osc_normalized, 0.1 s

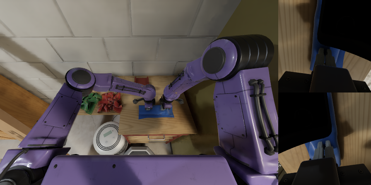R 438 -179 887, 0 5 -100, 100 -1 0, 8. L 438 -67 887, 0 -5 -100, -100 0 0, 8. Base. Head 0 54. Camera 122 0 1531, 58 0 -81, 0 -100 0

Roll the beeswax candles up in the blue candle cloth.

[-0.023, 0.000, 0.000, 0.000, 0.000, 0.000, 0.76, -0.025, 0.000, -0.002, 0.000, 0.000, 0.000, 0.81, 0.000, 0.000, 0.000, 0.000, 0.000]
